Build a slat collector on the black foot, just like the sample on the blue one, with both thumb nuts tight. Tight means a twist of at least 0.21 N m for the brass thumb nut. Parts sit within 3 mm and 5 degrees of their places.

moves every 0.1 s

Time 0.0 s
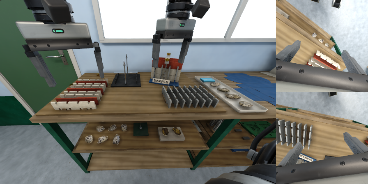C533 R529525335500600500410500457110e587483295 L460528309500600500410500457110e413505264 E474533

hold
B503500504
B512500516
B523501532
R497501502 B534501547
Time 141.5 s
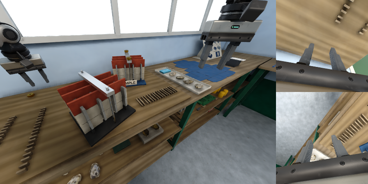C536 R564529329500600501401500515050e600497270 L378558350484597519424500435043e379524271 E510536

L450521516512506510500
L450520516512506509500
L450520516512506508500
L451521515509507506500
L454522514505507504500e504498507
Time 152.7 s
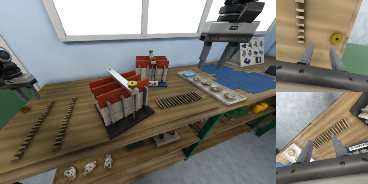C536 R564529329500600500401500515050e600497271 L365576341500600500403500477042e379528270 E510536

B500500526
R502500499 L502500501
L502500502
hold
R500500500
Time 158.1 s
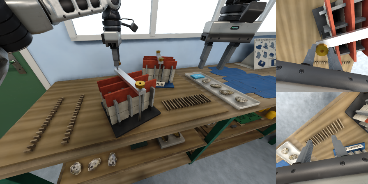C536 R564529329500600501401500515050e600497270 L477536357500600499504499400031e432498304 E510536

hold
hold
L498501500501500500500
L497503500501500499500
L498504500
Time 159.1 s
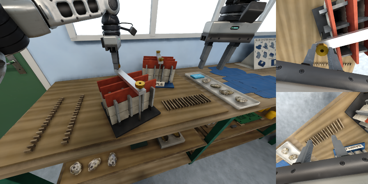C536 R564529329500600501401500515050e600497270 L476539357501600500504500400031e429499304 E510536

hold
hold
L500501500500500500520
hold
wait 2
R498499499 L500499500500503500500
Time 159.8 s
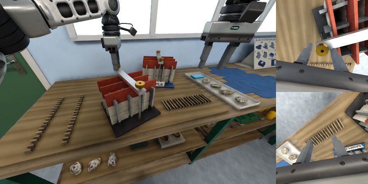C536 R564529329500600501401500515050e600497270 L476539357501600500504500400051e429499304 E510536

R486496497 L500499500500518501500
R472493494 L500499500500531501500
R461490491e481483502 L500499500500523500500
R455488489e476479502 L499500500500508500500
R453488489500498500500e474484505
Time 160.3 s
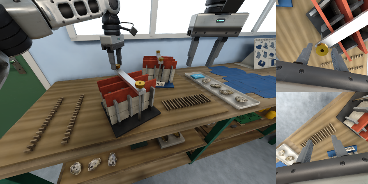C536 R548525325500600501401500515050e593491272 L476539357500600500472500404051e429500305 E510536

R453490490500494500500e473489508
R453492490499490500500e472491509
R452493489499487500500e470493509
R451496489500486501500e470495509 L500500500
R452500489500486501500e469497508
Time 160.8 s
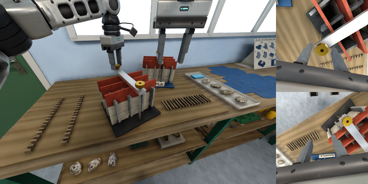C536 R522521319500600500400500496050e577487277 L476539357500600500472500404051e429500305 E510536

R454508490500488500500e470499508
R457515491500491500500
R469520494
R482522496
R493515498
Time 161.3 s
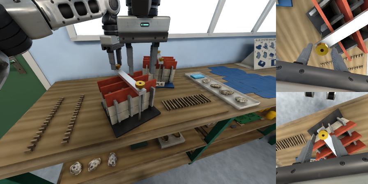C536 R503529315500600500401500483050e565488281 L476539357500600500472500404051e429500305 E510536

hold
hold
hold
R500500501500499500500
hold
R500500500
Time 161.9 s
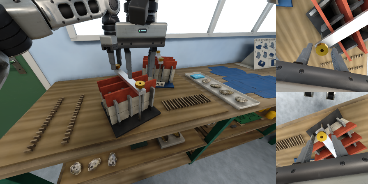C536 R503530315500600500402500482050e565489281 L476539357500600500472500404051e429500305 E510536

hold
hold
R500508500
R501517500 L501501499
R501521501
R500518501
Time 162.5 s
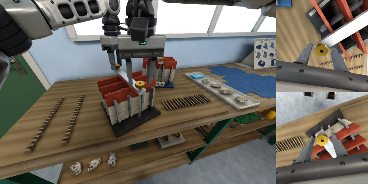C536 R503537315500600500402500482050e566491282 L476539357500600500472500404051e429500305 E510536

R500511500
hold
R500500500
hold
R500500500500500500460 L500500501501500500460
R500500500500500500460 L500500500501500500460
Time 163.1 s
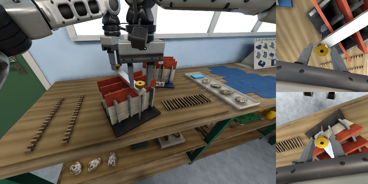C536 R503539315500600500402500482031e567492283 L476539357500600501472501404033e429500305 E510536

R500500500500500501460 L500500500500500500460
R500500500500500500490 L500500500499500500490
R500500500500504500490 L500500500500504500490
R500500500500523500490e499492495 L500500500500523500490e500499499
R500500500500543500500 L500500500499542500500
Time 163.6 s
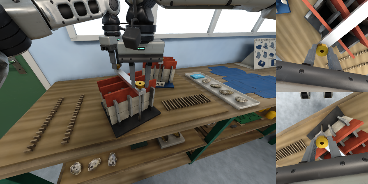C536 R503539315500600500400500506031e567491282 L476539357500600501451501413029e429500305 E510536

R500500500500552500500 L500500500500551500500
R500500500500554500500e496487490 L500500499500553500500
R500500500500554500500 L500500499500554501500e500503501
R500500500500554500500 L500500500500554501500
R500500500500554500500 L500500500500553501500
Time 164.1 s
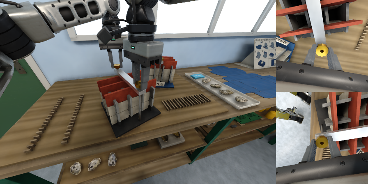C536 R503539315500600500452500588031e565484277 L476539357500600501400500494029e429503306 E510536

R500500500500554500500e492486488 L500500500500553500500e500502501
R500500500500554500500 L500500499500553501500
R500500500500554499500 L500500499500553501500
R500500500500554499500e488487488 L500500500500554501500
R500500500500554500500 L500500500500554501500
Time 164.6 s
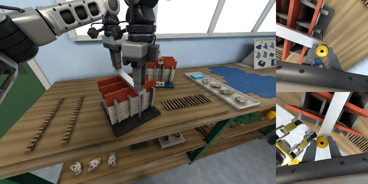C536 R503539315500600500549500587031e560477271 L476539357501600501441500581029e428505307 E510536

R500500500500554500500e487488487 L500500500500553501500
R500500500500554500500 L500500500500553501500
R500500500500554500500 L500500500500554501500e501501500
R500500500499553500500e495498496 L500500500500554501500
R500500500499553500500e500501501 L500500500500553501500
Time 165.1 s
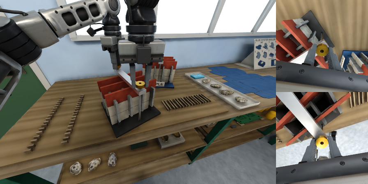C536 R503539315500600500600500505031e554472265 L476539357500600500536500593029e429507308 E510536

R500500500500554500500e500500500 L500500500501553501500
R500500500500554500500e500500500 L500500500501553500500
R500500500500554500500e501501502 L500500500500554500500
R500500500500554500500e500500501 L500500500500554500500e499496498
R500500500500554500500e501501501 L500500500500553500500
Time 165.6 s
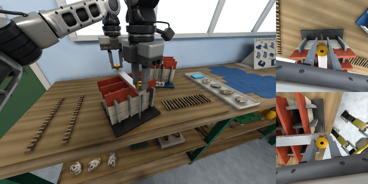C536 R503539315500600500557501418031e554473265 L476539357500600500598500520029e429507308 E510536

R500500500500554500500e499500500 L500500500500553500500
R500500500499551500500e499500500 L500500500500550500500
R500500500500532500500 L500500500500531500500
R500500500500511500500 L500500500500511500500
hold
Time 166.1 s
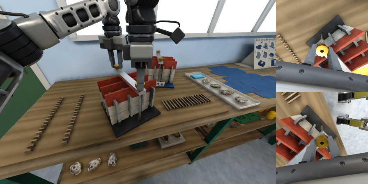C536 R503539315500600500502500400031e554472265 L476539357500600500593500463029e429508308 E510536

hold
R500500500500500500514 L500500500500500500515
R500500500500500500513
hold
hold
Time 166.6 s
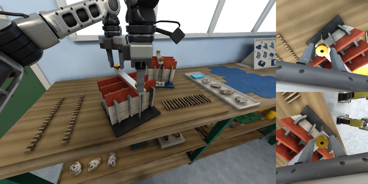C536 R503539315500600500502500400044e554472265 L476539357500600500593500463044e429508308 E510536

R500500500500497500500 L500499500500496500500
R500500500500478500500 L500499500500478500500
R500500500500458500500 L500500500500459500500e499496498
R501500500500450500500 L500501500500450500500
R500500500500448500500 L500500500500448500500
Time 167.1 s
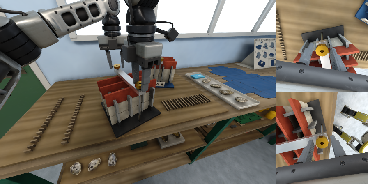C536 R503539315500600500559500419044e558475269 L476539357500600500597500523044e428507308 E510536

R500500500500448500500 L500500500500448500500e500496498
R500500501500448500500 L500500500500448500500
R500500500500448500500 L500500500500448500500
R500500500500448500500 L500500500500448500500e500496498
R500500500500448500500 L500500500500447500500
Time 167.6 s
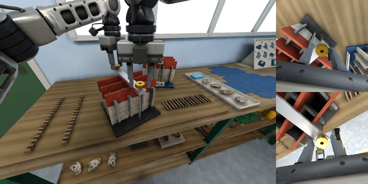C536 R503539315500600500600500504044e563482276 L476539357500600500535500594044e429505307 E510536

R500500500500448500500 L500500499500448500500
R500500500500448500500e505510508 L500500500500448500500e500495498
R500500500500448500500 L500500500500448500500
R500500500500448501500 L500499500500448499500
R500501500500448501500 L500500500500448500500e501496498
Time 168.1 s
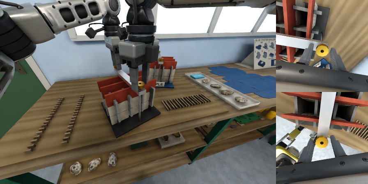C536 R503539315499600500552500585044e566489281 L476539357500600500442500581044e429503306 E510536

R500501500500448500500 L500500500500447500500
R500500500500448500500 L500500500500447500500
R500500500500448500500e501509506 L499500500500448499500e500494497
R500500500500448500500 L500500500500448500500
R500499499500448500500 L500499499500448500500
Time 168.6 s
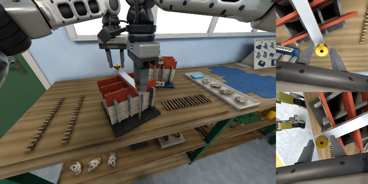C536 R503539315500600500458500591044e568495285 L476539357500600500400500496044e429500305 E510536

R500500500500448500500 L500501500500448500500e501495498
R499501501500448500500 L500501501500448500500
R500500500500448500500 L501499500501448500500
R500500500500448500500 L500500500500448500500e501493496
R500500500500448500500e500504502 L500500500500448499500
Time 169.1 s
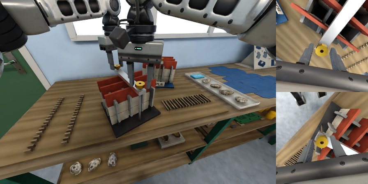C536 R503539315500600500401500516044e568501288 L476540357500600500447500415044e430498304 E510536

R500500500500447500500e500498499 L500499500501448499500
R500500499500447500500 L500500499500448500500
R500500500500448500500 L500500500500448500500
R500500500500452500500e499506503 L500501501500451500500
R500500500500470500500 L500500500500469500500
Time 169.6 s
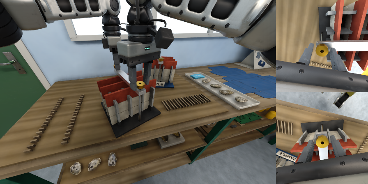C536 R503539315500600500427500431044e568503289 L476540357500600500536500407044e431495302 E510536

R500500499500489500500
hold
L500500500500500500500
hold
R500500500500500500460 L500500500500500500460
R500500500500500500460 L500500500500500500460
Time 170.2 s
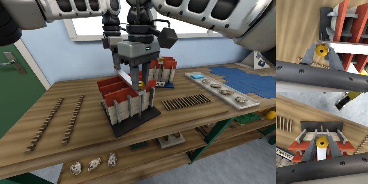C536 R503539315500600500430500428031e568504289 L476539357500600500540500408029e431494302 E510536

R500500500500500500467 L500500500500500500464
hold
R500500501500504500500 L500500500500504500500
R500500501500522500500 L500500500500522500500e499501500
R500500501500541500500 L500500500500542500500
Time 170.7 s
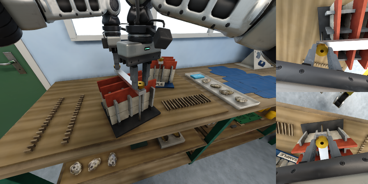C536 R503539315500600500416500445031e568503289 L476539357500600501518501402029e431495302 E510536

R500500501500551500500 L500500500500551500500
R500500501500553500500 L500500500500552500500e498505502
R500500501500553500500 L500500499500552500500
R500500501500553500500e500487493 L500500499500552500500
R500500501500553500500 L500500499500552500500
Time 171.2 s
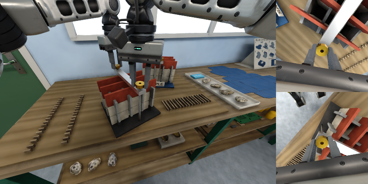C536 R503539315500600500408500538031e568498287 L476539357500600501429501430029e429498304 E510536

R500500501500553500500 L500500500500552500500e499504502
R500500501500553500500 L500500500500552501500
R500500501500553499500 L500500500500553501500
R500500500500553500500 L500500499500553500500
R500500500500553500500e497486491 L500500499500552500500e499503502
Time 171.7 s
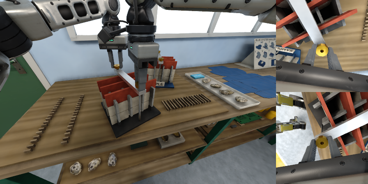C536 R503539315499600500481500598031e567492283 L476539357501600501402500520029e429501305 E510536

R500500500500552500500 L500500499500552501500
R500500500500552500500 L500500500500552501500
R500500500500552499500 L500500500500552501500e501503502
R500500500499552500500 L500500500500552501500
R500500500499552500500 L500500500500553501500
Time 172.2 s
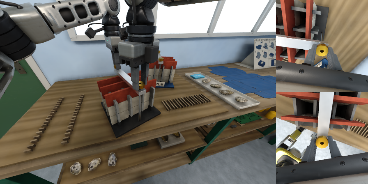C536 R503539315500600500571500570031e565486279 L476539357501600500462500593029e429503306 E510536

R500500500500552500500e492486488 L500500500500553501500e500503501
R500500500500553500500 L500500500500552501500
R500500500500553500500 L500500500500552501500
R500500500500552500500 L500500500501552500500e499502501
R500500500500552500500 L500500500501552500500
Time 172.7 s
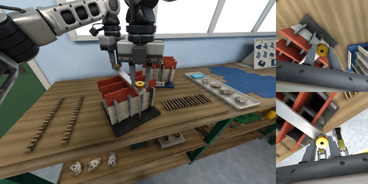C536 R503539315500600500598500480031e561479273 L476539357500600500556500583029e429505307 E510536

R500500500500552500500 L500500500500552500500
R500500500500552500500e486488487 L500500500500553500500
R500500500500552500500 L500500500501553500500
R500500500499552500500 L500500500500552500500e499501500
R500500500499552500500e493496495 L500500500500552500500
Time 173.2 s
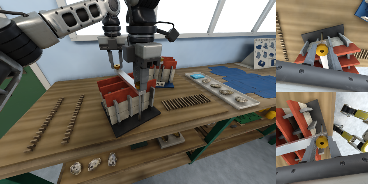C536 R503540315499600500537500407031e554473266 L476540357500600500600500499029e429507308 E510536

R500500500500549499500e499500500 L500500500500549500500
R500500500500530500500 L500500500500531500500
R500500500500511500500
hold
hold
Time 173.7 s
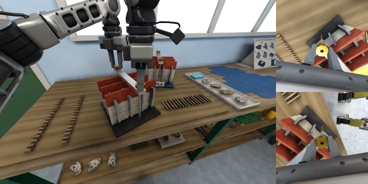C536 R503539315500600500501500400031e554473265 L476540357500600500593500463029e429508308 E510536

R500500500500499500514 L500500500500500500515
R500500500500499500513
hold
hold
R500500500500497500500 L500500500500496500500
